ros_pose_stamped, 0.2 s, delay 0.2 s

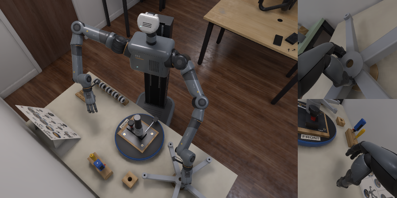R 422 -317 203, 0 0 -100, 87 50 0, 77, tips 17 0 124, 28 93 125, 6 93 124, -17 94 121. L 688 441 53, 1 0 -100, -95 -31 0, 65, tips 16 -6 123, 27 -82 125, 6 -93 124, -14 -43 57. Base. Camera 1021 329 1516, -50 -18 -84, -33 94 -1
right_pose: {position: {x: 0.4224, y: -0.3174, z: 0.2030}, orientation: {x: 0.500, y: 0.866, z: -0.002, w: 0.001}}
right_gripper: {position: 0.0769}
right_thumb: {thumb_x: 0.0169, thumb_y: -0.0001, thumb_z: 0.1237}
right_index: {index_x: 0.0278, index_y: 0.0934, index_z: 0.1249}
right_middle: {middle_x: 0.0056, middle_y: 0.0933, middle_z: 0.1244}
right_ring: {ring_x: -0.0168, ring_y: 0.0937, ring_z: 0.1211}
left_pose: {position: {x: 0.6885, y: 0.4414, z: 0.0526}, orientation: {x: -0.810, y: 0.587, z: -0.004, w: 0.000}}
left_gripper: {position: 0.0648}
left_thumb: {thumb_x: 0.0159, thumb_y: -0.0062, thumb_z: 0.1235}
left_index: {index_x: 0.0268, index_y: -0.0822, index_z: 0.1246}
left_middle: {middle_x: 0.0056, middle_y: -0.0927, middle_z: 0.1244}
left_ring: {ring_x: -0.0136, ring_y: -0.0430, ring_z: 0.0568}
base: {forward: 0.0000, left: 0.0000, turn_left: 0.000}

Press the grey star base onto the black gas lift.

right_pose: {position: {x: 0.4223, y: -0.3177, z: 0.2030}, orientation: {x: 0.500, y: 0.866, z: -0.002, w: 0.001}}
right_thumb: {thumb_x: 0.0165, thumb_y: -0.0003, thumb_z: 0.1238}
right_index: {index_x: 0.0278, index_y: 0.0935, index_z: 0.1249}
right_middle: {middle_x: 0.0056, middle_y: 0.0935, middle_z: 0.1244}
right_ring: {ring_x: -0.0165, ring_y: 0.0940, ring_z: 0.1210}
left_pose: {position: {x: 0.6898, y: 0.4411, z: 0.0801}, orientation: {x: -0.810, y: 0.586, z: -0.003, w: 0.001}}
left_gripper: {position: 0.0502}
left_thumb: {thumb_x: 0.0233, thumb_y: -0.0612, thumb_z: 0.1064}
left_index: {index_x: 0.0248, index_y: -0.0556, index_z: 0.1193}
left_middle: {middle_x: 0.0056, middle_y: -0.0635, middle_z: 0.1185}
left_ring: {ring_x: -0.0134, ring_y: -0.0426, ring_z: 0.0568}
